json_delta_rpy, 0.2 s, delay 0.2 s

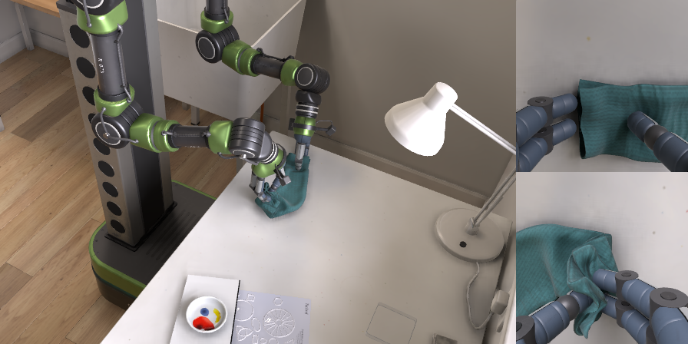R 426 -120 165, 0 0 -100, -43 -90 0, 0, tips 0 -13 144, 12 1 146, -12 1 147. L 430 84 129, 1 -1 -100, 29 -96 1, 42, tips 0 30 146, 12 -29 147, -12 -29 147. Base. Camera 820 -1005 1191, -31 64 -70, 88 47 5

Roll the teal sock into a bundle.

{"right": {"position": {"x": 8.0, "y": 17.1, "z": -11.1}, "rotation": {"roll": 0.1, "pitch": 0.0, "yaw": 0.5}}, "left": {"grip": 0.35}}
